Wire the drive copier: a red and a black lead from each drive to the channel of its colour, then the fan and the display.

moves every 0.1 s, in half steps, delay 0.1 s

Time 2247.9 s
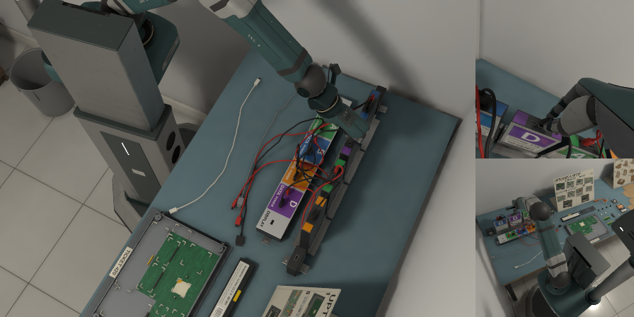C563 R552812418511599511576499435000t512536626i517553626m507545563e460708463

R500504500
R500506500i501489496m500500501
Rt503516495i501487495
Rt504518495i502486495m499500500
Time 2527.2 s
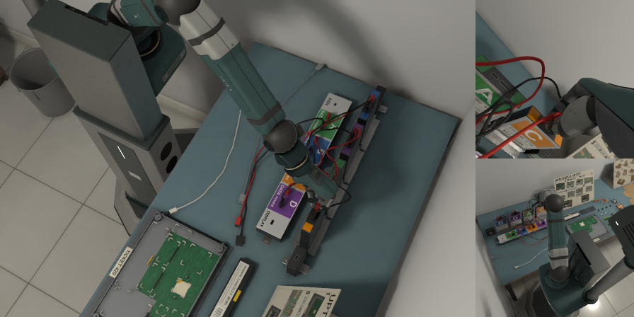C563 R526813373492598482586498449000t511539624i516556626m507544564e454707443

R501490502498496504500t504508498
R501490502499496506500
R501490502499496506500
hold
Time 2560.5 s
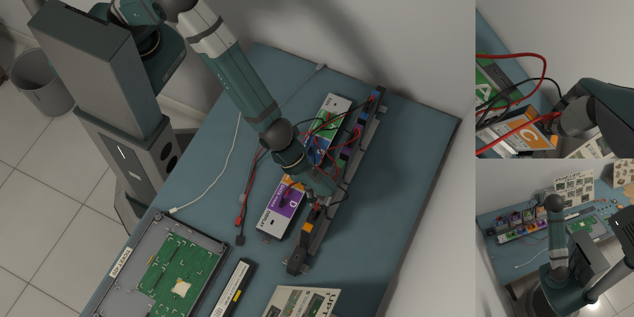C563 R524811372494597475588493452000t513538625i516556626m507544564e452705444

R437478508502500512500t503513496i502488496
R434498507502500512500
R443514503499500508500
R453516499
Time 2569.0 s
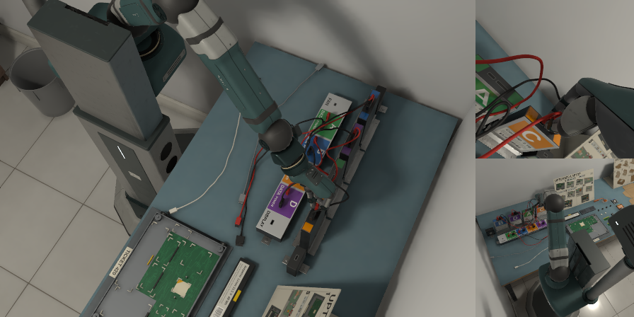C563 R525813372497598479584491447000t512539624i516556626m507545563e453706443

hold
hold
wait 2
R498502501
R498504501
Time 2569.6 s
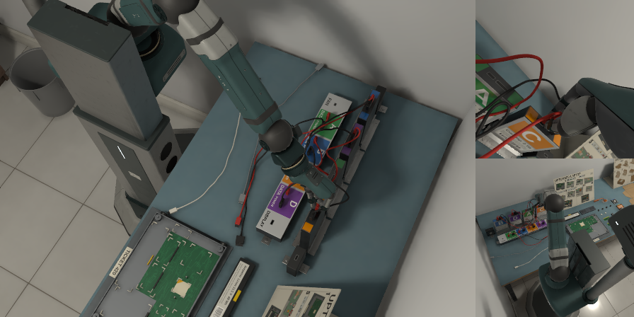C563 R526813372497598479584491447000t512539624i516556626m507545563e454706443

R500506500
R500504500
hold
hold
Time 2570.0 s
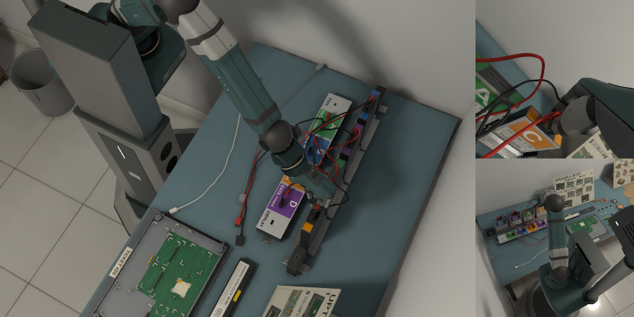C563 R525813372497598478584491447000t512539624i516556626m507545563e454706443

R500500500
R500496500
R502494499
hold
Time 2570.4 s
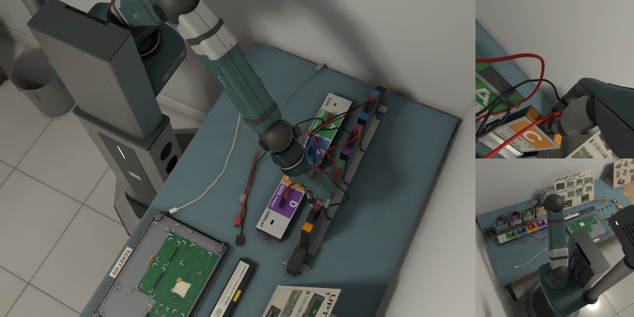C563 R526813372497598479584491447000t512539624i516556626m507545563e453706443

hold
R500502500
hold
hold
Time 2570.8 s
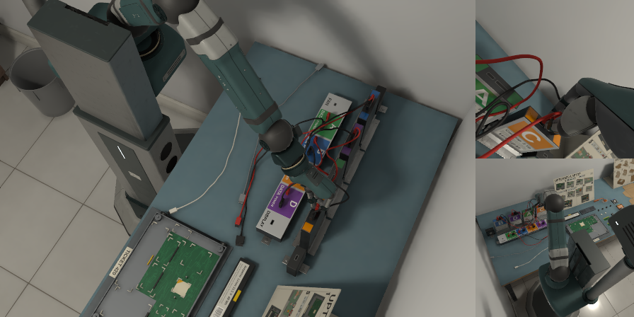C563 R526813372497598479584491447000t512539624i516556626m507545563e454706443

hold
R501500502
R501502502
R500504500
R500506500
hold
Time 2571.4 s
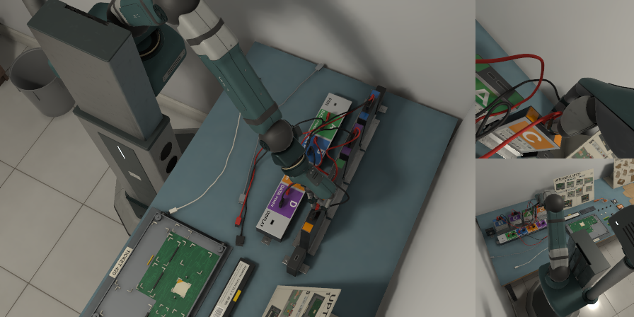C563 R526813372497598478584491447000t512539624i516556626m507545563e454707443

hold
hold
R500500500
R500496500
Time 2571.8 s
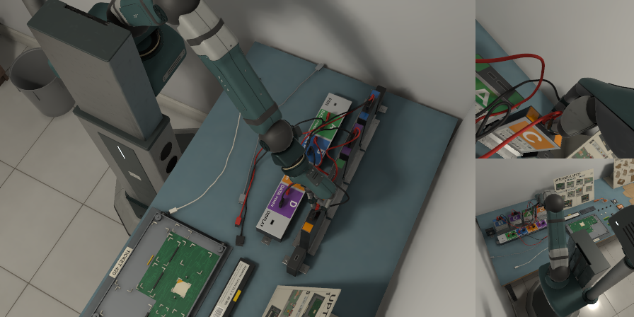C563 R526813372497598479584491447000t512539624i516556626m507545563e454707443

R500494500
hold
hold
R500502500
hold
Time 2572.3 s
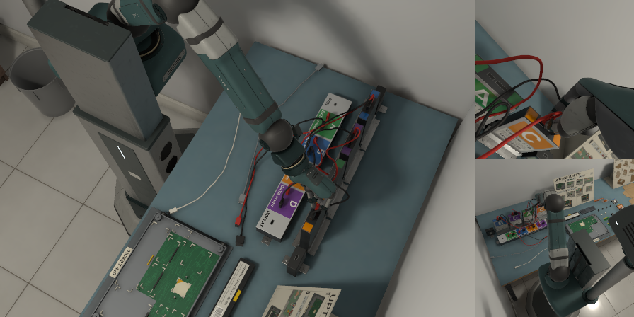C563 R526813372497598479584491447000t512539624i516556626m507545563e454706443

hold
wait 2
R498502501
R498506501
R500506500
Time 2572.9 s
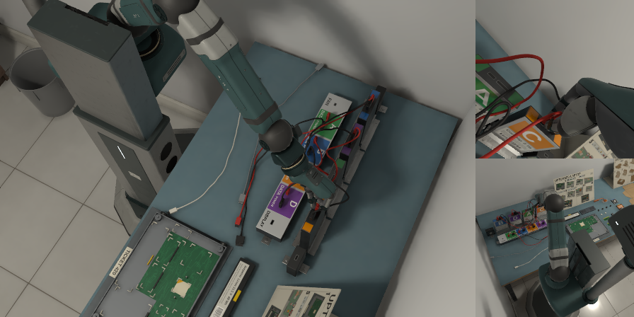C563 R526813372497598478584491447000t512539624i516556626m507545563e454706443

R500504500
hold
hold
R500504500497496503500
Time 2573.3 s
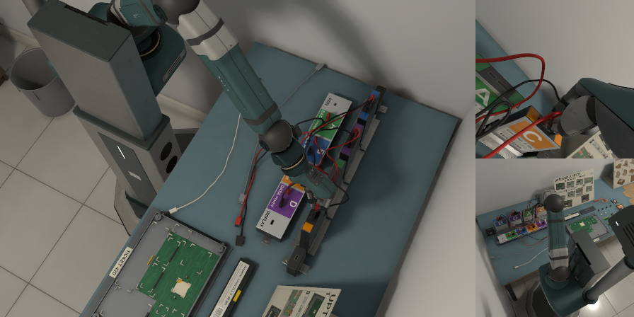C563 R526813372497598478584491447000t512539624i516556626m507545563e454707443

R501504502495494504500
R500504500503502500500
R496504498509512495500
R497504500506508498500
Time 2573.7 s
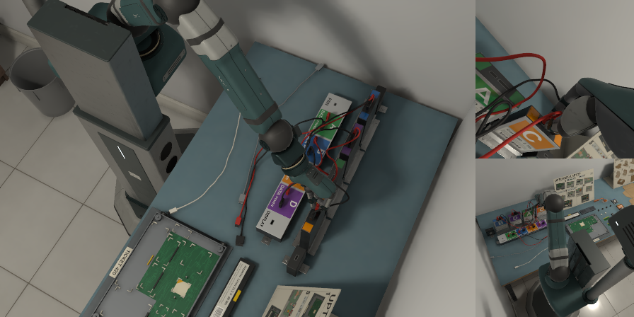C563 R525813372497598480583491446000t512539624i516556626m507545563e454707443

R501504502498498501500
R501506502497494503500
hold
R500504500
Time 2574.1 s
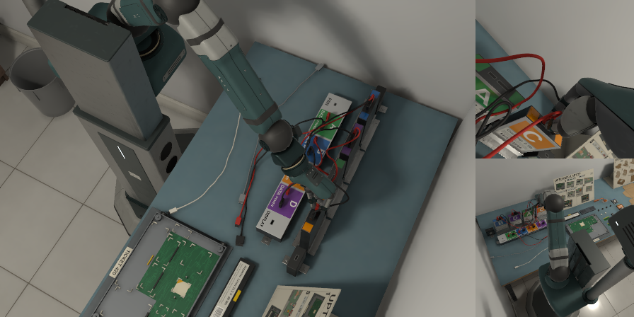C563 R526813372497598479584491447000t512539624i516556626m507545563e454707443

hold
hold
R501504502497496503500
R501506502495494504500
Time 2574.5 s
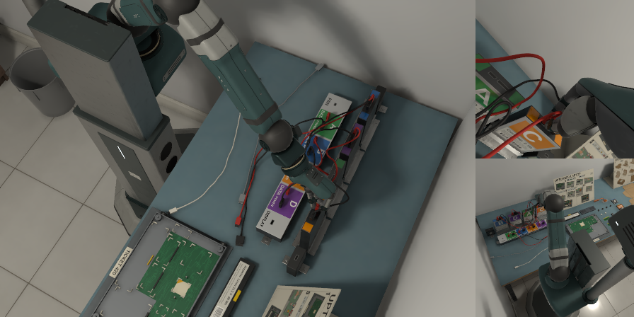C563 R526813372497597478585491448000t512539624i516556626m507545563e454707443

R498504501502502499500
R497504500509512495500
R499504498506508498500
R501504502498498501500
